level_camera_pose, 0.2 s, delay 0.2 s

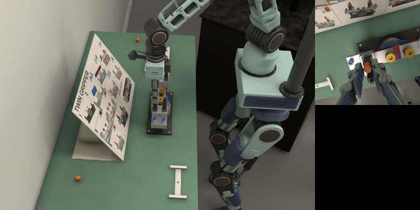R 5 958 952, 0 100 0, 6 0 100, 20. Base. Camera 1144, 1 73 69, 100 -1 0
R501740488500600500506500600020 B500500500

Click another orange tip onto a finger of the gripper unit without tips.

R501738488500600500506500600030
